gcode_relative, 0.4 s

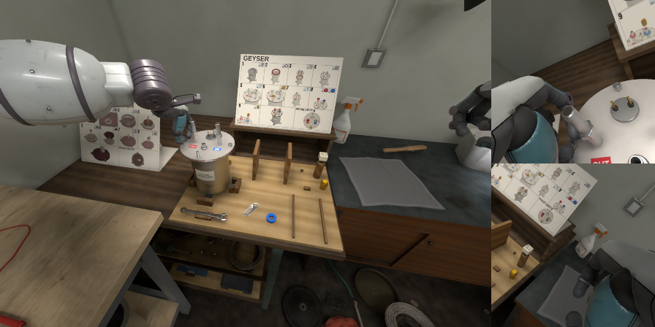R 637 -386 371, 0 1 -100, 98 19 0, 11, tips 24 36 133, 26 80 136, 9 54 93. L 734 331 228, 1 0 -100, -94 -35 0, 0, tips 16 -45 134, 35 -67 136, 9 -56 93. Base. Head 11 40. Camera 225 16 583, 76 14 -64, 19 -98 0

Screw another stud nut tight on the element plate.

T1 G91 G1 X0.0 Y0.0 Z0.0 A0.0 B0.0 C0.0 S11.2
T2 G91 G1 X0.0 Y0.0 Z0.0 A0.0 B0.0 C0.0 S4.1
T2 M100 (thumb) 3.4 7.6 0.3
T2 M100 (index) -2.7 -6.7 -0.1
